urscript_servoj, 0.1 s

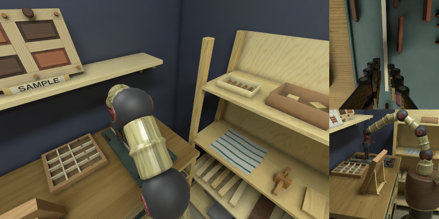R joints 33 19 25 79 0 57 -13, 561 -342 64, -1 1 -100, -34 -94 0, 13. Torso joints 123. Base. Camera 19 109 771, 39 -71 -59, -88 -48 0
servoj([0.5728, 0.3401, 0.4342, 1.3761, 0.0022, 0.9956, -0.2224])
rq_move(229)
set_torso([0.123])
set_base([0.000, 0.000, 0.0000])

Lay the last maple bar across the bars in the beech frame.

servoj([0.5747, 0.3430, 0.4373, 1.3767, -0.0065, 0.9874, -0.2198])
set_base([0.000, 0.000, -0.0003])
